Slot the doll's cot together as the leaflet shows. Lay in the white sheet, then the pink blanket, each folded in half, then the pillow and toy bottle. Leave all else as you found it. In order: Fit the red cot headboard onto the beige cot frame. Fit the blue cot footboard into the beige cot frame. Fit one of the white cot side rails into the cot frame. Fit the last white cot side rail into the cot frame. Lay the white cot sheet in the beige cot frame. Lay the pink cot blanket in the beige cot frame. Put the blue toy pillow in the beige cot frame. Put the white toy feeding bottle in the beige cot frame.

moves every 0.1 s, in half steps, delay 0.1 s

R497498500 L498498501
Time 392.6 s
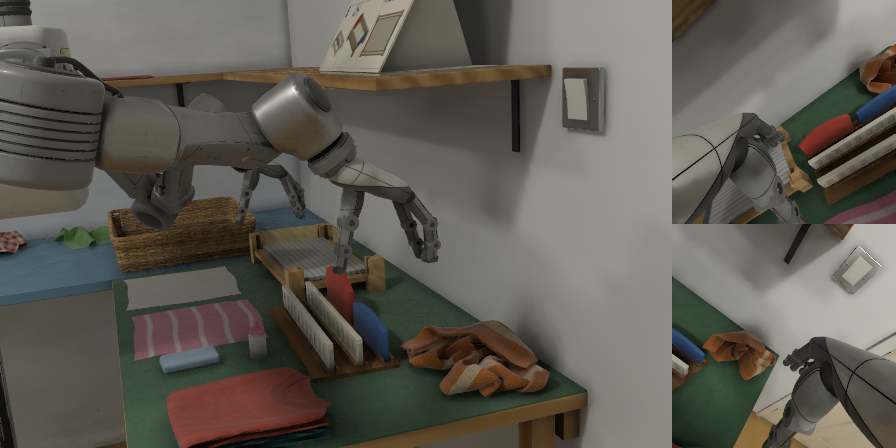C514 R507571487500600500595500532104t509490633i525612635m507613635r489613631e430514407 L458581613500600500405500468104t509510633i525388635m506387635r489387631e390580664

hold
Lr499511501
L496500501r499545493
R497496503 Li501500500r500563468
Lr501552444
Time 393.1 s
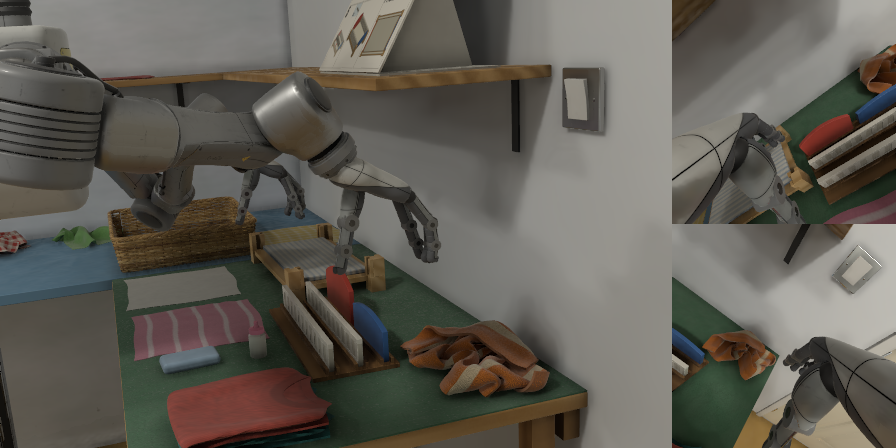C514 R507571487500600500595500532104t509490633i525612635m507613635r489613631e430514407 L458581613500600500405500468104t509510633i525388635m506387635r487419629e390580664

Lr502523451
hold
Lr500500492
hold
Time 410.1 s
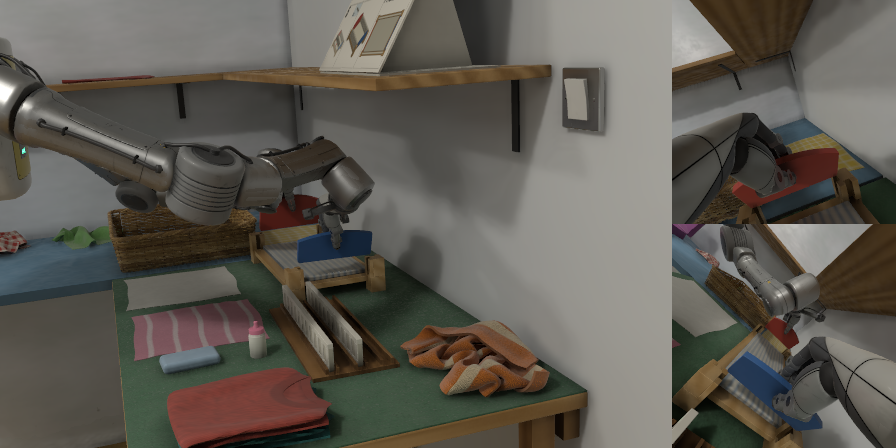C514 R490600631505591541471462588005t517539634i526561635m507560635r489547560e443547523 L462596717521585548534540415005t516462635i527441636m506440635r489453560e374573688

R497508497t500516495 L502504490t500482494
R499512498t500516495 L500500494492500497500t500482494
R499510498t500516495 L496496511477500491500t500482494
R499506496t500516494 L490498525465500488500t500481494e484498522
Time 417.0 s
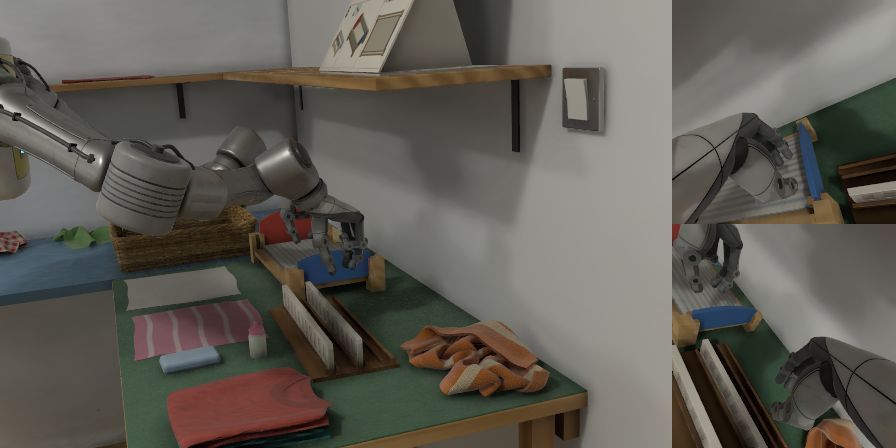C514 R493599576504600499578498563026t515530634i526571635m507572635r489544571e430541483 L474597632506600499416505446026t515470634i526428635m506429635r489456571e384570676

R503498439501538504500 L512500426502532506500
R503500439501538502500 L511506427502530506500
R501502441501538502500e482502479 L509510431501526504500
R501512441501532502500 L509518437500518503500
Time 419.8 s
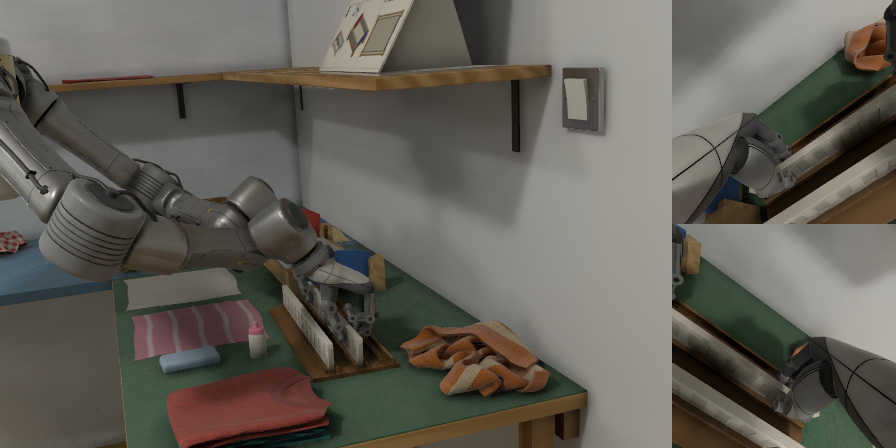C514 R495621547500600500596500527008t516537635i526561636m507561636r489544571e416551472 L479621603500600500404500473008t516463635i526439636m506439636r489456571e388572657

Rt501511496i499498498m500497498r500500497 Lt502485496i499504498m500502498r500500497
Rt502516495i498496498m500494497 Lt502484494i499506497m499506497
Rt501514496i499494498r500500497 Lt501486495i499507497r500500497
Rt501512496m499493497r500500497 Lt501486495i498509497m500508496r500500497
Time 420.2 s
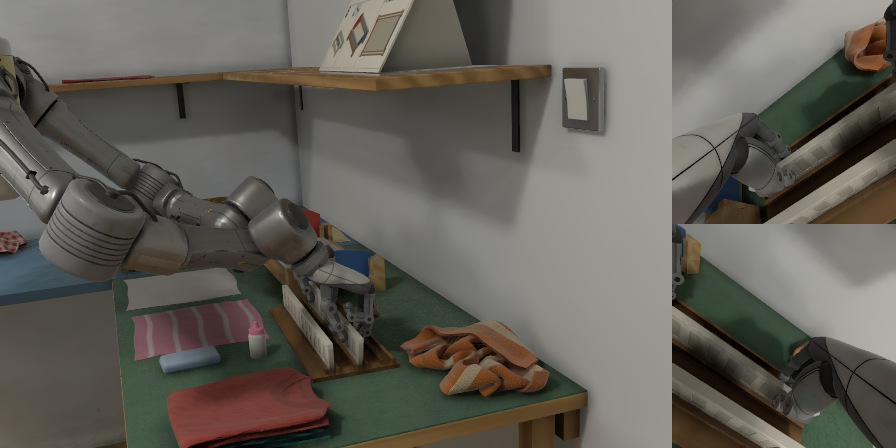C514 R495621547500600500596500527006t517540634i525562635m507561635r489544569e416551472 L479621603500600500404500473005t517460634i526438635m506438635r489456569e388572657

R497496503t501512496r500500497 L497496503t501487496m500508497r500500497
R498496504t501512496r500500497 Lt501487496r500500497
Rt501512496r500501497 L497498503t501486495i499508497m499507497r500499497
Rt501512496r500501497 Lt501485495r500499497
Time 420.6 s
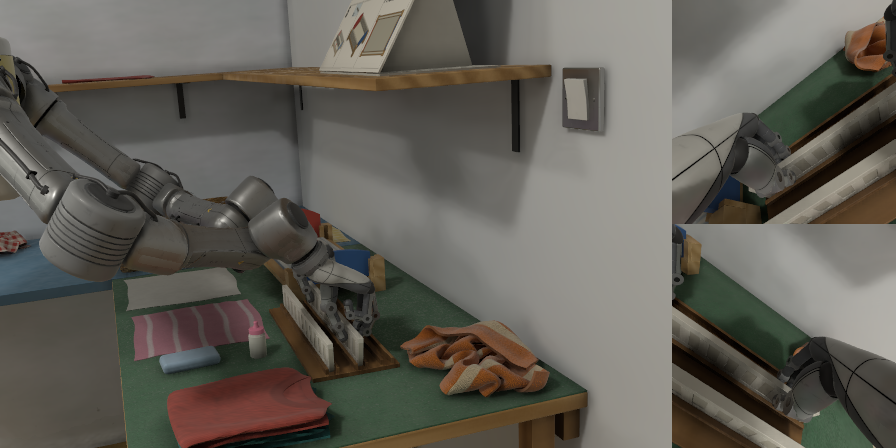C514 R495621548500600500596500527006t517540634i526561635m507561635r489544565e416551473 L479621603500600500404500473005t517461634i525439635m507439635r489456565e388572657

Rt501512496r500501497 Lt501485495r500499497
Rt501512496r500501497 Lt501485495
R501476504t501512496 L501476502t501485495i498507498r500499498e512486505
R510438505t501512496r500501499e520462496 L510438505t501485495e525472510
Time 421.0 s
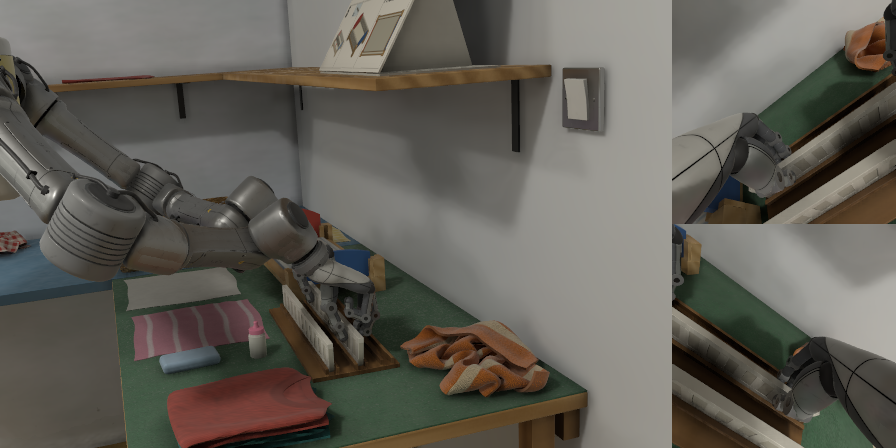C514 R495621548500600500596500527006t517540634i526561635m507561635r489545561e416551473 L479621603500600500404500473005t517460634i526439635m507439635r489455561e388572657

R529414512t501512496 L529414512t500486495r500499499
R554416519500498500500t501512496 L554418519t500486495
R572430528t500512496 L573430526t500486495
R580434534t500512496 L580436531t500486495
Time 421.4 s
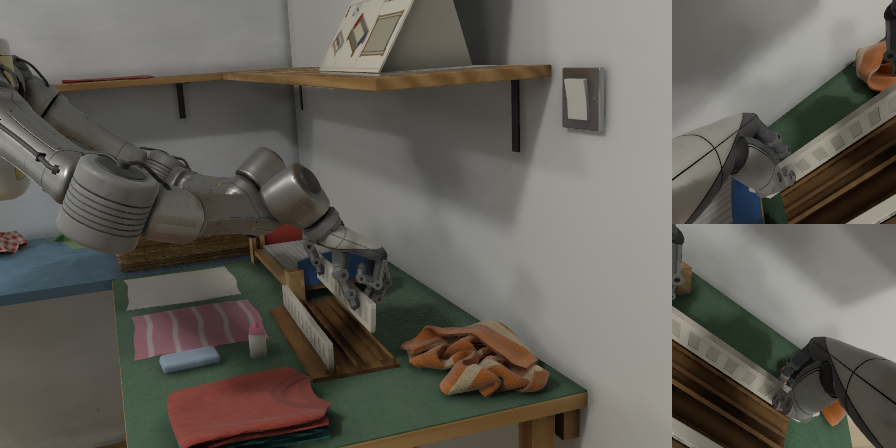C514 R503605551500600500596500528006t517540634i526561635m507561635r489546560e422544473 L487606606500600500404500473005t517460634i525439636m507439635r489454560e394565658

R573446548t500512496 L572446546t500486495
R559460571t500512496 L559462568t500486495
R545478588t500512496 L548478588t500486495e518462530
R537488600t500512496 L538490599t500486495
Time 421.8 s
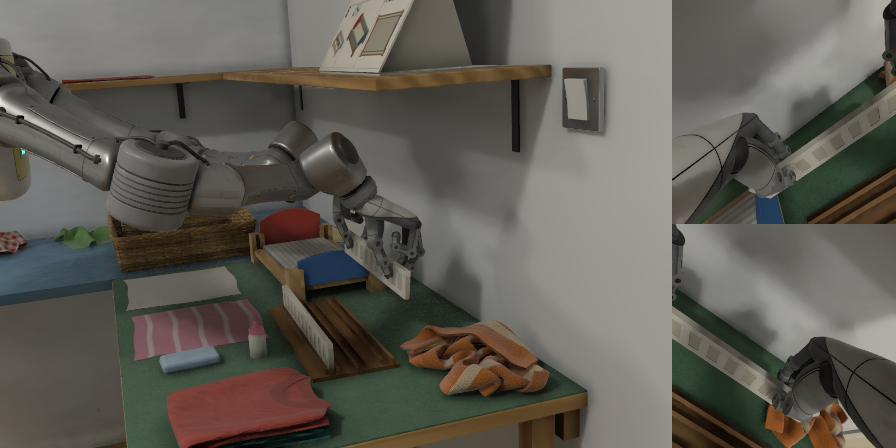C514 R518597561499600500596501528006t517540634i526561635m507561635r489546560e432540485 L502597617500600500404500473005t517461634i525439636m506439635r489454560e402554658

R532494604t500512496e542508601 L534494603t500486495
R529498604t500512496e538508605 L530498601t500486495
R519498605t500512496e531508603 L523498602500500500500t500486495
R504500608t500512496e524510601 L505500607t499486495
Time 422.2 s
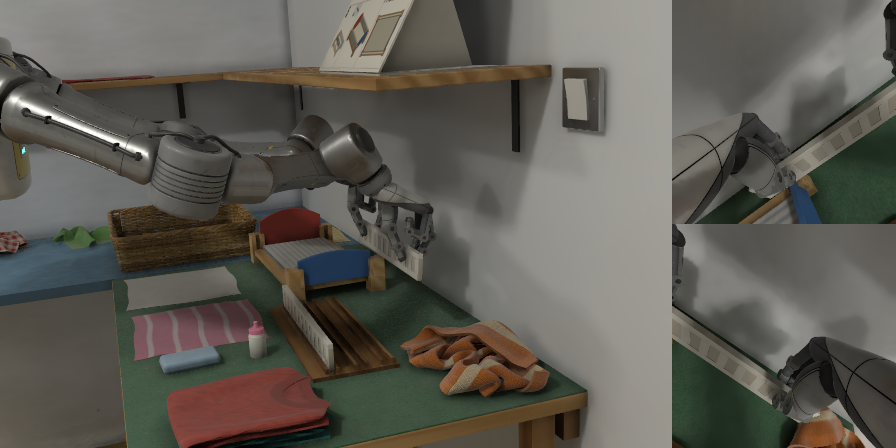C514 R525596582499600500596501528006t517540634i526561635m507561635r489546560e441541505 L509596637500600500404500473005t517461634i525439636m506439635r489454560e402549666

R485500614t500512496e516512598 L485500611t499486495
R471502616500498497500t500512496e509512590 L468500613499498498500t499486495
R462504615t500512496 L461502611t499486495
R461502613t500512496 L460502609500498500500t499486495
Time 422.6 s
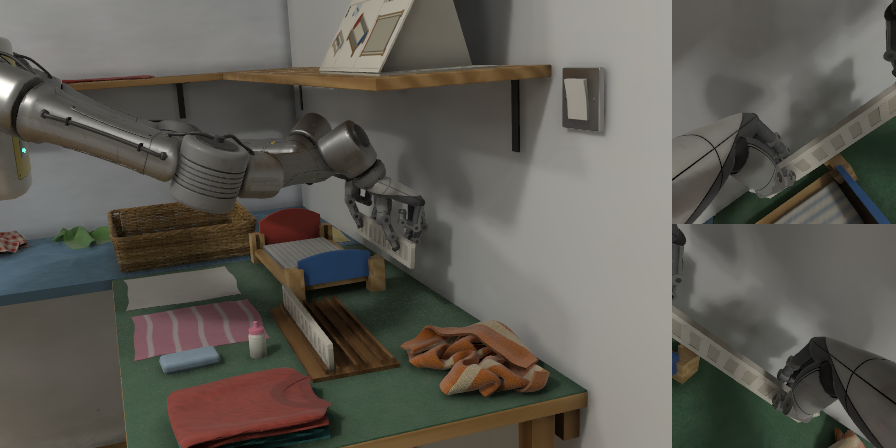C514 R523597602499600500596501528006t517540634i526561635m507561635r489546560e444543523 L507597657500600499404500472005t517461634i525439636m506439635r489454560e398550680

R461502611500498500500t500512496 L461502608t499486495
R462502612t500512496 L461502608500498500500t499486495
R462502612500498500500t500512496e491498600 L460504609500498500500t499486495e460496561
R462502612t500512496e487494604 L460504609t499486495e460492558
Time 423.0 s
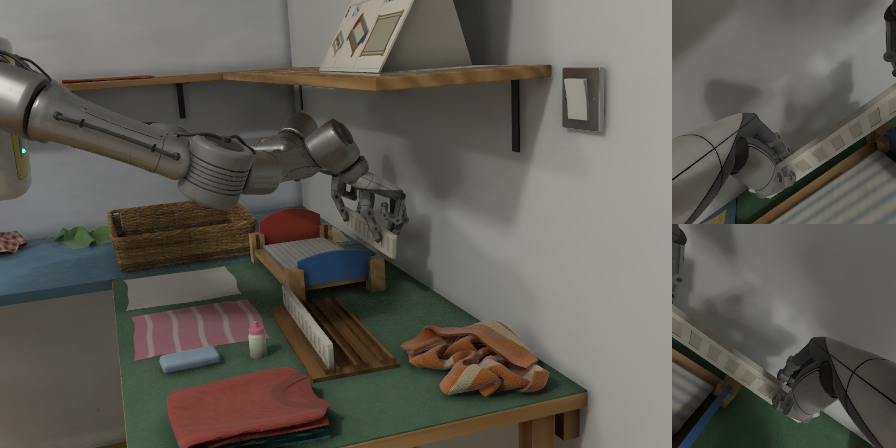C514 R516597624499600500596501530006t517540634i526561635m507561635r489546560e444545541 L500598680500600499404500471005t517461634i525439636m506439635r489454560e388552694

R461502611500498497500t500512496e481492606 L460502606500498500500t499486495e462492551
R463502607502498499500t500512496 L461502605500496500500t498486495e464492544
R467502590t500512496 L467504587t498486495
R476508563t500512496 L477506562t498486495
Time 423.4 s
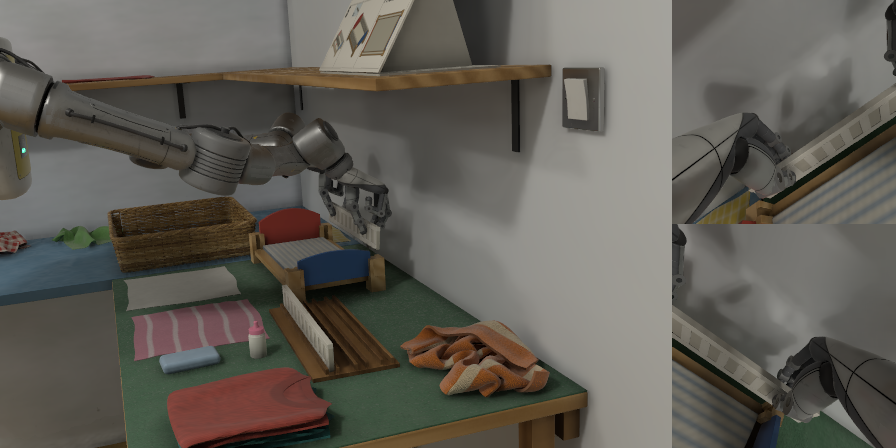C514 R509598647500600500595500531006t517540634i526561635m507561635r489546560e441543561 L492599702500600499405500470005t517461634i525439636m506439635r489454560e379551707

R485508537t500512496 L486508536t498486495
R490508519t500512496 L493506519t498486495
R494506511t500512496 L494506508t498486495
R495504504t499512496 L497504503t498486495
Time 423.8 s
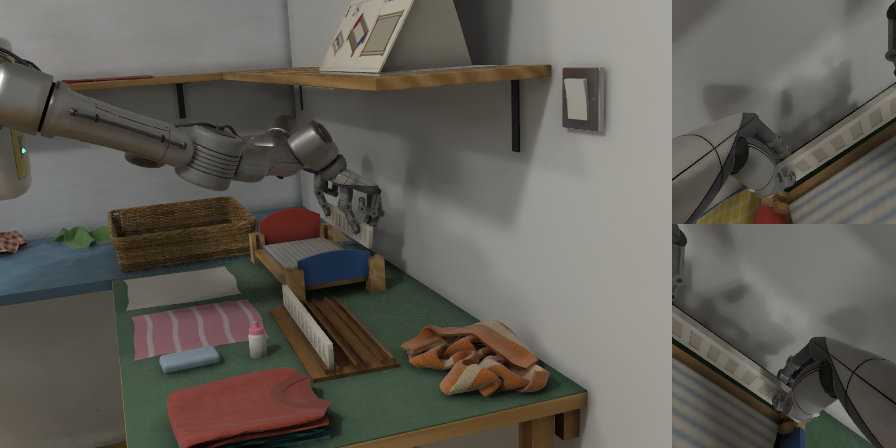C514 R505601658500600500595500531006t517540634i526561635m507561635r489546560e437543571 L488601713500600499405500469005t517461634i525439636m506439635r489454560e375550711

Rt499512496 Lt498486495
Rt499512496 Lt498486495
Rt499512496 Lt498486495m500506497
R497498497t499511496 Lt498486495
Rt499511496 Lt497486495
R497500497500498497500t499512496 L498498494502500499500t497486496
